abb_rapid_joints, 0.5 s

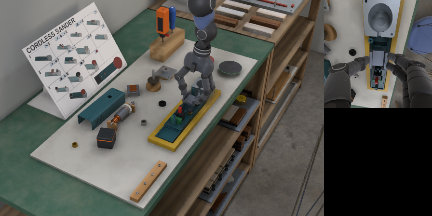R joints 94 41 -130 121 -50 -22 2, 600 -213 93, 14 6 -99, -93 34 -11, 42, tips 0 -32 176, 15 32 178, -15 32 178. Torso joints 929. Base. Camera 439 1166 1158, 15 -76 -63, -98 -19 0
MoveAbsJ [94.0,41.1,-130.2,121.0,-49.6,-22.4,1.9], vmax, fine, tool0;
g_MoveTo 41.8;
Set_thumb [0.0,-32.2,175.8];
Set_index [15.2,32.1,177.9];
Set_middle [-15.2,32.0,178.0];
Set_torso [928.9];
Set_base [0.0,0.0,0.0];

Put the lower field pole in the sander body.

MoveAbsJ [91.3,42.5,-127.1,120.6,-51.5,-23.4,0.9], vmax, fine, tool0;
g_MoveTo 27.2;
Set_thumb [0.0,-8.3,166.9];
Set_index [15.2,12.2,172.6];
Set_middle [-15.2,12.1,172.6];
Set_torso [926.7];
Set_base [0.0,-0.1,-0.1];
